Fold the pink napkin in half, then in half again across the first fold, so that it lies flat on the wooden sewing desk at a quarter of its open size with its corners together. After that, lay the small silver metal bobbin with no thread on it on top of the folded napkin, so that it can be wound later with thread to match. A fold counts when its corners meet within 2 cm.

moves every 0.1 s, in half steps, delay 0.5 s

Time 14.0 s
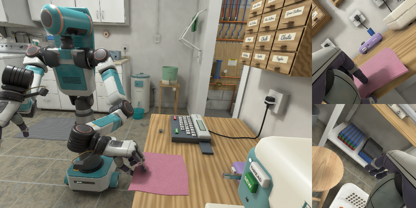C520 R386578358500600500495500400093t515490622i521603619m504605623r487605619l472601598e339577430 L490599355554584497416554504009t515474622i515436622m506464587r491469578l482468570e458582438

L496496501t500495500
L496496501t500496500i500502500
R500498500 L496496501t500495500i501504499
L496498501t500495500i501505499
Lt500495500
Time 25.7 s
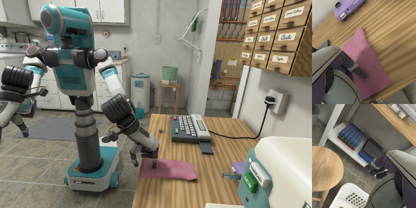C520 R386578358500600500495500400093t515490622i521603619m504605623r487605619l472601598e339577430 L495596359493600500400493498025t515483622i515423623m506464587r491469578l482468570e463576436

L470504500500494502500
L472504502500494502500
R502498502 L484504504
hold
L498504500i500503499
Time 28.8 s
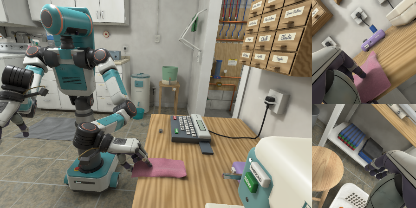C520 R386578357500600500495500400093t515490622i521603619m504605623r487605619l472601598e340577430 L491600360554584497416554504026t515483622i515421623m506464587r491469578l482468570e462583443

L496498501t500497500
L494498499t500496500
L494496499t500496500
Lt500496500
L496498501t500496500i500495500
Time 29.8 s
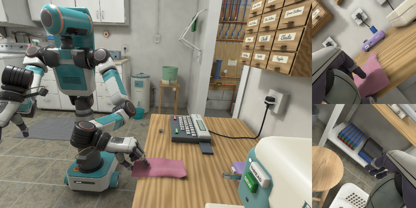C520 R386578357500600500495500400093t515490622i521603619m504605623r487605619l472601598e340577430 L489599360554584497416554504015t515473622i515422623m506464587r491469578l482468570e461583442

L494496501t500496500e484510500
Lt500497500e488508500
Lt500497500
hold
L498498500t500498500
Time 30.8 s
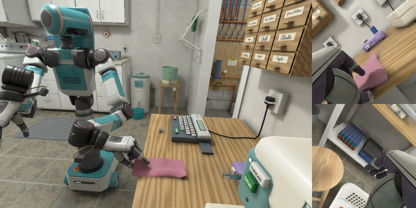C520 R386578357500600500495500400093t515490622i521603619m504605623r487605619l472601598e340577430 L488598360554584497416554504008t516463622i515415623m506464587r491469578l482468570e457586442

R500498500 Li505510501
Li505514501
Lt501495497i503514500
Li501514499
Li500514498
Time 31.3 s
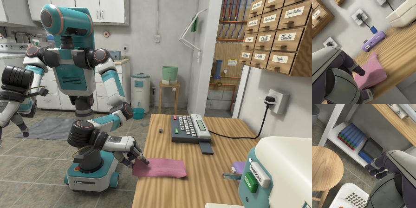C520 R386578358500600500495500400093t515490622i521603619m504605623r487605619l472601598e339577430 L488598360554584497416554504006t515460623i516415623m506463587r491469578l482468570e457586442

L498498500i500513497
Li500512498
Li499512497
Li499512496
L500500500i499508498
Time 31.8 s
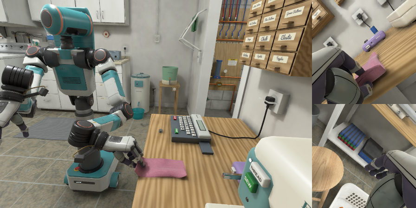C520 R386578357500600500495500400093t515490622i521603619m504605623r487605619l472601598e340577430 L488598360554584497416554504000t520452618i522434623m506463587r491469578l482468570e457586442

Li499509498
Li498511497
Li499508498
Li499506498
R500500500
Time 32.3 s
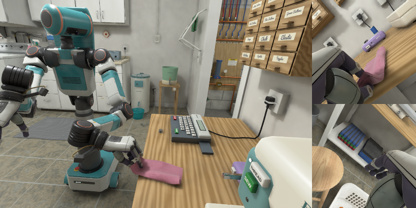C520 R386578357500600500495500400093t515490622i521603619m504605623r487605619l472601598e340577430 L488598360554584497416554504000t519455619i522440622m506463587r491469578l482468570e457586442

hold
R498498500 L506490499501500508500e493500497
L518474497502500524500e489498492
L528468496501500536500
L529472494502500538500
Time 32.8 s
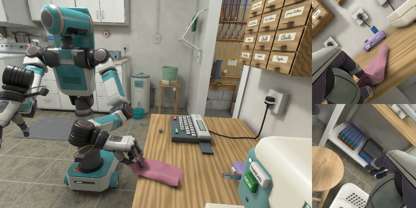C520 R386578358500600500495500400093t515490622i521603619m504605623r487605619l472601598e340577430 L488598360554584497416554504000t519455620i521441622m506463587r491469578l482468570e458586443

L533476491502500538500
L539478490502500538500
L543476490502500538500
L543474490502500538500
L547474487503504534500
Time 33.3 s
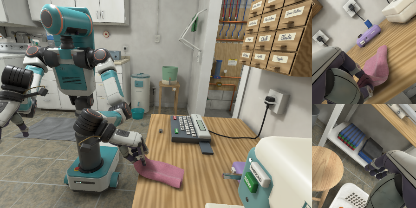C520 R386578357500600500495500400093t515490622i521603619m504605623r487605619l472601598e339577430 L492593359533594499406533505000t519455620i521441622m506463587r491469578l482468570e457583439

L552478484502514526500
L556492484501520520500
L558510483502522512500
R500500500 L554524484501522508500
L546530485499522506500
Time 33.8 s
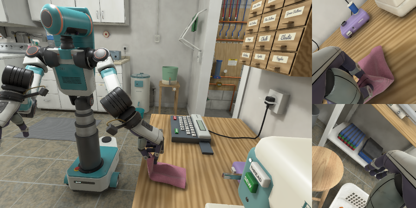C520 R386578358500600500495500400093t515490622i521603619m504605623r487605619l472601598e340577430 L501587356500600500400500505000t519455620i521441622m506463587r491469578l482468570e460575432

L535528491499518504500
L521528495501508504500
L512522496503500504500
hold
L500500502500500500500
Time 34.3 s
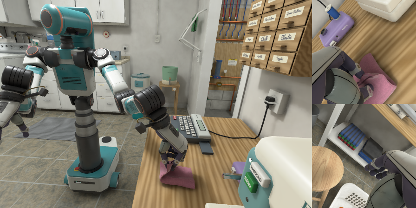C520 R386578358500600500495500400093t515490622i521603619m504605623r487605619l472601598e339577430 L517590350484599505405483527000t519455620i521441622m506463587r491469578l482468570e468562428

hold
hold
L500500500
L502496500
L508488499500498500500
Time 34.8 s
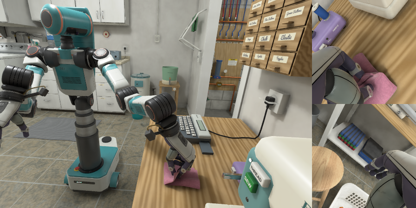C520 R386578357500600500495500400093t515490622i521603619m504605623r487605619l472601598e340577430 L520594350481598506407480530000t519456620i521441622m506463587r491469578l482468570e469559427

L516482500500496500500
L522482499500494500500
L524488498500494500500
L522496499
L514498500498498498500
L506498499
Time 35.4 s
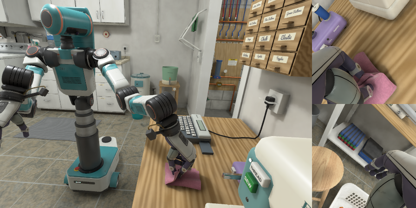C520 R386578357500600500495500400093t515490622i521603619m504605623r487605619l472601598e340577430 L521593350481598506406480529000t519456620i521441622m506463587r491469578l482468570e470558426

L500500500500498500500
L500498500
hold
hold
hold
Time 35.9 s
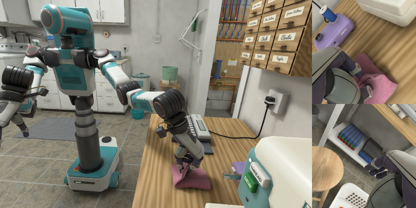C520 R386578357500600500495500400093t515490622i521603619m504605623r487605619l472601598e340577430 L526591349481598505405481525000t519456620i521441622m506463587r491469578l482468570e471552424

hold
hold
L498500498
hold
hold
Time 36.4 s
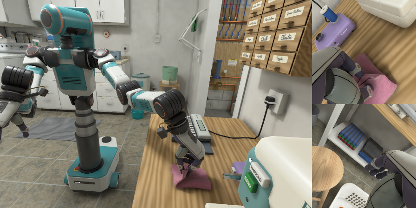C520 R386578357500600500495500400093t515490622i521603619m504605623r487605619l472601598e340577430 L526591349481598505405480524000t519456620i521441622m506463587r491469578l482468570e471551424

L492480501499500492500
L482462503496498484500
L469454509495494481500
L457456510495492477500
L445462510494494473500
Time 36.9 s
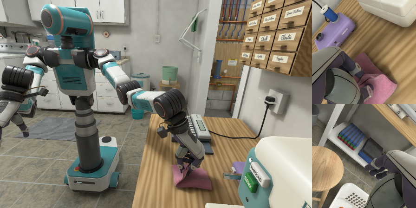C520 R386578357500600500495500400093t515490622i521603619m504605623r487605619l472601598e340577430 L526591349481598505405480525000t519456620i521441622m506463587r491469578l482468570e471551424

L435470510496494472500
L431480512496492474500
L429488512496494474500
L429494512497494476500e482534515
L431498512497494480500
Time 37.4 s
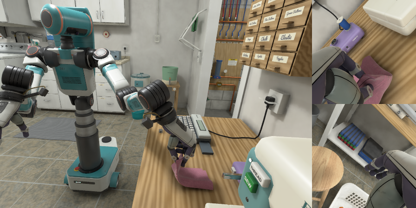C520 R386578357500600500495500400093t515490622i521603619m504605623r487605619l472601598e340577430 L520582350496600501402496522000t519456620i521441622m506463587r491469578l482468570e469561428

L441498511497496482500
L453498507498498486500
L474498504499498492500
hold
hold
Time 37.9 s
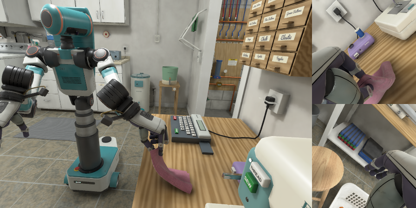C520 R386578357500600500495500400093t515490622i521603619m504605623r487605619l472601598e340577430 L502577353522598497404522515000t519455620i521441622m506463587r491469578l482468570e463573432

hold
hold
hold
R500500500 L500500500
R502498500 L502500502
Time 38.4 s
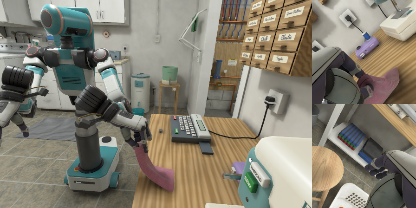C520 R386578357500600500495500400093t515490622i521603619m504605623r487605619l472601598e340577430 L493577355532595495406533512000t519455620i521441622m506463587r491469578l482468570e459577434

hold
hold
hold
hold
L498498500
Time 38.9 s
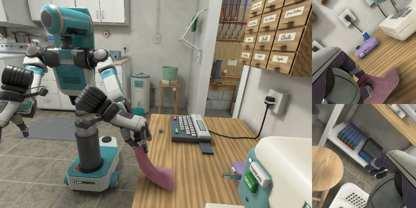C520 R386578358500600500495500400093t515490622i521603619m504605623r487605619l472601598e340577430 L492577354532595496406532512000t519455620i521441622m506463587r491469578l482468570e459577434

hold
R498500500
hold
hold
hold
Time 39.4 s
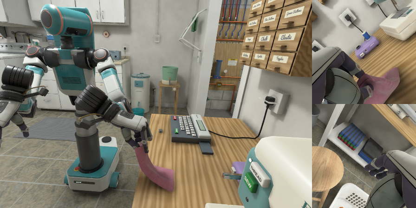C520 R386578357500600500495500400093t515490622i521603619m504605623r487605619l472601598e340577430 L493577355532595496406532512000t519455620i521441622m506463587r491469578l482468570e459577434

hold
hold
L510502499502500514500
L519504495504500530500
L521504493505498534500
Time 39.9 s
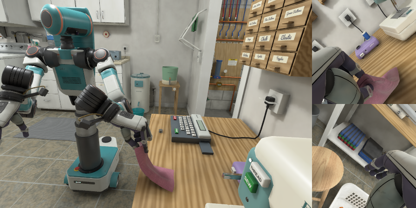C520 R386578357500600500495500400093t515490622i521603619m504605623r487605619l472601598e340577430 L493577355532595496406532512000t519455620i521441622m506463587r491469578l482468570e459577434

L521506491505498534500
L525506488505500534500
L527506488503500534500
L527508490503498532500
L527510490503498532500
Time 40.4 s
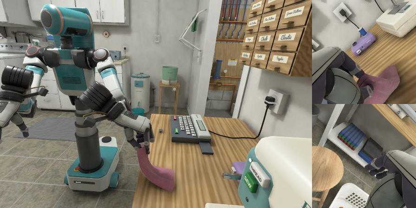C520 R386578357500600500495500400093t515490622i521603619m504605623r487605619l472601598e340577430 L494577354521598497403522513000t519455620i521441622m506463587r491469578l482468570e459575432

L529510490503500532500
L527514490503500532500
L525518490504498530500
L523518491503498524500
R500498502 L517522493499500508500
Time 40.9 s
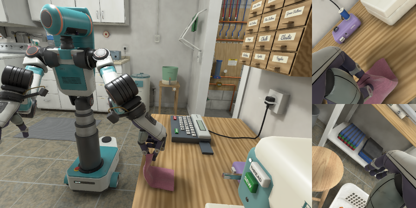C520 R386578357500600500495500400093t515490622i521603619m504605623r487605619l472601598e340577430 L500580351489599502401489512000t519456620i521441622m506463587r491469578l482468570e460566425

L514526498497500496500
L508518499
L504504501
hold
hold
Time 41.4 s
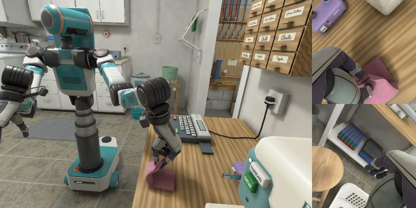C520 R386578357500600500495500400093t515490622i521603619m504605623r487605619l472601598e340577430 L506585348461592505409460510000t519456620i521441622m506463587r491469578l482468570e464551419

hold
L502508502501500490500
L506516501499502482500
L508520499497502480500
L506518501497500480500
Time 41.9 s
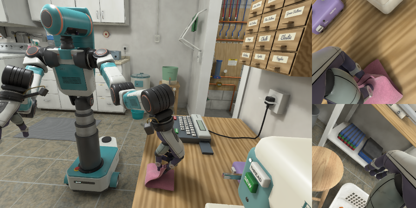C520 R386578357500600500495500400093t515490622i521603619m504605623r487605619l472601598e340577430 L508588348462592504408462510000t519456620i521441622m506463587r491469578l482468570e465552420

L504516501498500484500
L502512500499500490500
L500504500499500494500
hold
L500500502
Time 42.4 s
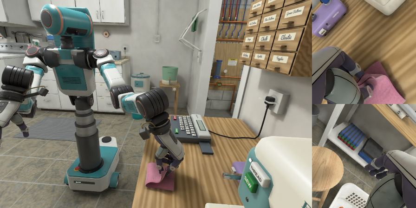C520 R386578357500600500495500400093t515490622i521603619m504605623r487605619l472601598e340577430 L510592348474596503404474511000t519456620i521441622m506463587r491469578l482468570e463559423

hold
hold
L498494502
R500498502 L497488505
L497494507
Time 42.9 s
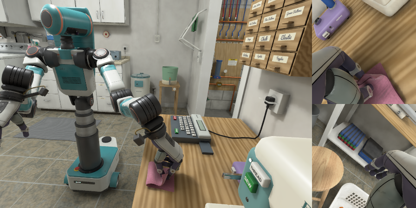C520 R386578358500600500495500400093t515490622i521603619m504605623r487605619l472601598e340577430 L511594348481598503403481512000t519456620i521441622m506463587r491469578l482468570e463561424

L497502508
L499504506
L500506502
hold
L498500500
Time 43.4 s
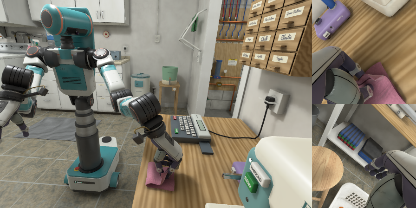C520 R386578358500600500495500400093t515490622i521603619m504605623r487605619l472601598e340577430 L510593348481598502403481512000t519455620i521441622m506463587r491469578l482468570e463562424

hold
hold
hold
hold
L498500498
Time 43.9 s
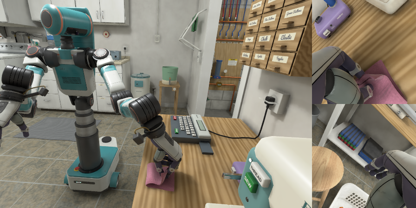C520 R386578357500600500495500400093t515490622i521603619m504605623r487605619l472601598e340577430 L510594349481598502403481511000t519456620i521441622m506463587r491469578l482468570e463563425

hold
hold
R500500500
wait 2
L500498500t495513503i494498500
Lt495519502i493494500
L502496502t494524502i492489501
L504496501t498515501i497488501
L506494501t500509500i499489500
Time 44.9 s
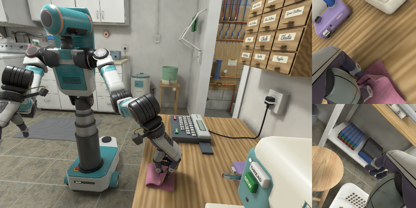C520 R386578357500600500495500400093t515490622i521603619m504605623r487605619l472601598e340577430 L510594349481598503403481512000t519455620i521441622m506463587r491469578l482468570e463563425

L506492501t501507500i500490500
L506488501499500496500t501506500i500492500
L504486499499500492500i501495500
L498474498498504488500
L494462499498508486500
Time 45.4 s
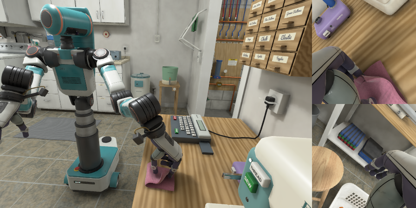C520 R386578357500600500495500400093t515490622i521603619m504605623r487605619l472601598e340577430 L510594349481598503403481511018t514479622i514428623m506463587r491469578l482468570e463562424

L488454500498516486500
L482454503496524486500
L481460505496524486500
R502498502 L485470506499518490500
L492484503499510496500
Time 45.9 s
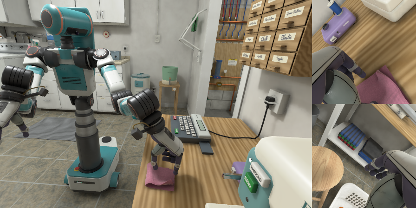C520 R386578357500600500495500400093t515490622i521603619m504605623r487605619l472601598e340577430 L511589349488599502402488514027t514484622i515420623m506463587r491469578l482468570e463563425

hold
L500498500500500500500
hold
hold
hold
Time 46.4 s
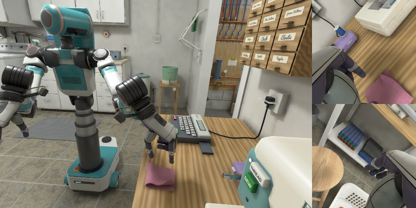C520 R386578357500600500495500400093t515490622i521603619m504605623r487605619l472601598e340577430 L508579349500600500405499532027t514484622i515420623m506463587r491469578l482468570e464567428

L497514494504502512500
L494528489508504525500
L494536485511504531500
L493536483511504531500
L497532482507502521500
L502526484503500510500
L504520483501500504500
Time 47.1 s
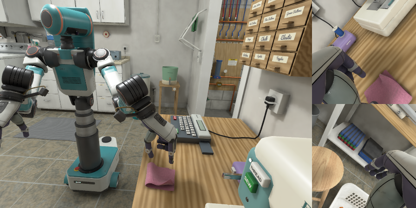C520 R386578357500600500495500400093t515490622i521603619m504605623r487605619l472601598e340577430 L507580349496600502406496533027t514484622i515420623m506463587r491469578l482468570e464566428

L506514487
L507512491
R500500500 L507512491
L507510493
R500498502 L505506495
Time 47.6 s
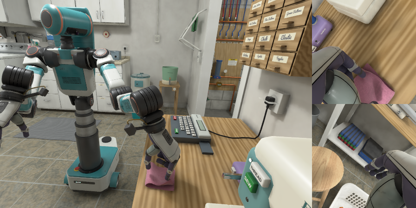C520 R386578357500600500495500400093t515490622i521603619m504605623r487605619l472601598e340577430 L505590344474596510410472534027t514484622i515420623m506463587r491469578l482468570e463557421

L504504497
L502498500
L501484504500500498500
L499468506499502496500
R498498500 L497454519496504486500
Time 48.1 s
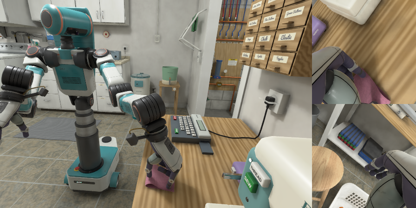C520 R386578357500600500495500400093t515490622i521603619m504605623r487605619l472601598e340577430 L507594341473596510410472534027t514484622i515420623m506463587r491469578l482468570e463552419

L496448529491504479500
L496454531491504481500
L497466523494504487500e512528525
L498482512499502492500
hold
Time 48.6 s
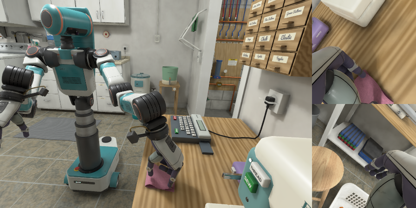C520 R386578358500600500495500400093t515490622i521603619m504605623r487605619l472601598e340577430 L507591341475596510410473534027t514484622i515420623m506463587r491469578l482468570e463552419

hold
hold
hold
Lt500503500i500496499m500498503
Lt500511501i503488499m499491518
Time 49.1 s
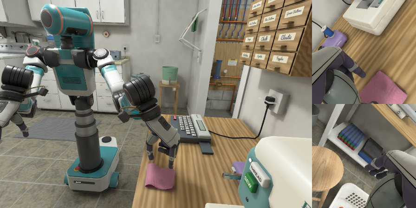C520 R386578357500600500495500400093t515490622i521603619m504605623r487605619l472601598e340577430 L507580347490599504408489538027t515484622i515420623m506463587r491469578l482468570e465563426

Lt501518501i506482498m498466533
Lt501520500i507481497m498442532
Lt500516499i506487497m499449519
Lm503465505
R500500500 L500498500t500504499m503482499
L498498498
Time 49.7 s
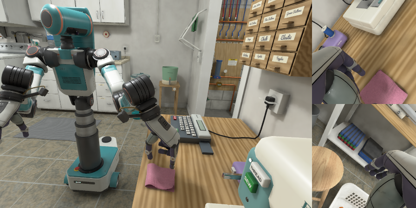C520 R386578357500600500495500400093t515490622i521603619m504605623r487605619l472601598e340577430 L507581347490599505408489538047t515494623i518410622m505454605r491469578l482468570e465563426

R498498500 L498498502t500499499i500502500m501500499
L500498526498508500500t500495500i500505502m500507500
L500498555498516498500t500492500i500508502m500511500
L502498583498522498500t500490500i500508502m500511500
R502498502 L503498603498528498500t500489500i500507502m500511500
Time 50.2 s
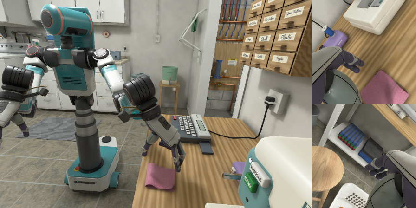C520 R386578357500600500495500400093t515490622i521603619m504605623r487605619l472601598e340577430 L508581347490599505408489538093t515509622i524397619m506398623r491469578l482468570e465563427

L502498611497532496500t500489500i500507502m500511500
L500498611497532496500t500489500i500509501m500512500
L498498609498532498500t500491500i500510501m500512500
R498500500 L500498611498534498500t500493500i500511500m500505500
L502498611497534496500t500494500i500511500m500505500
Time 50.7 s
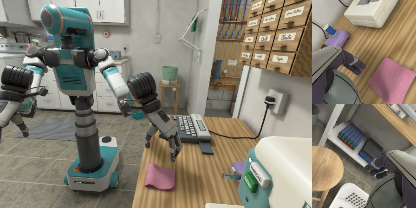C520 R386578357500600500495500400093t515490622i521603619m504605623r487605619l472601598e340577430 L507580361492600504414491551079t515500622i524405622m506408623r491469578l482468570e469572436

L502500609499532496500t500494500m500503500
L501502603500528498500t500494500i500503500e498522585
L500504595500524498500t500503500i500502500e506510596
L499504579500520500500t500496499i499506500m500505499r500500498l501500499e512498595
L501504561500512500500t500502500i500501500m500501500r500500499l500500501e511492575
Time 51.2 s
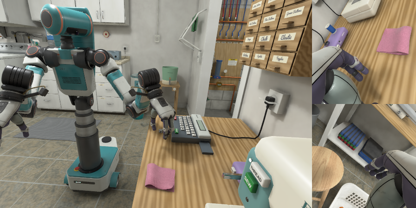C520 R386578357500600500495500400093t515490622i521603619m504605623r487605619l472601598e340577430 L508580391497600502434497575050t515486622i524420623m506423623r491469578l482468570e474586463

L503502532500506500500t500498500m500499500l500500501e506496542
L501500510t500498500
hold
R500498502
L500500500
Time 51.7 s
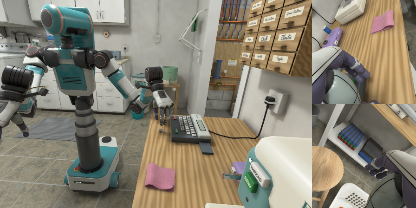C520 R386578357500600500495500400093t515490622i521603619m504605623r487605619l472601598e340577430 L508581417500600500453500588039t515482622i523428623m506428623r491469578l482468570e475590489

L500500500
hold
R500498502 L502500500
hold
hold
